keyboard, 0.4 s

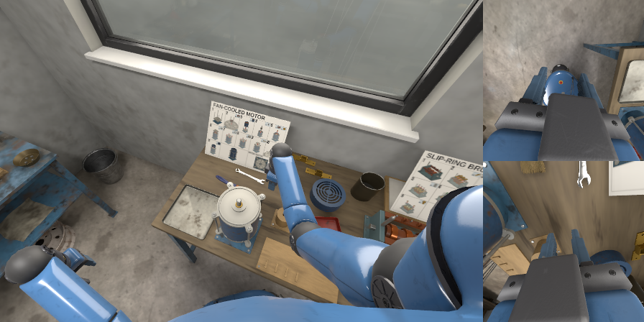R 143 822 492, 0 100 0, 48 0 88, 30. L -498 729 124, -14 98 10, 58 0 81, 58. Base. Head -13 53. Camera 953, 0 80 60, 100 0 0

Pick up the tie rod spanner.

B 53 16 10.1
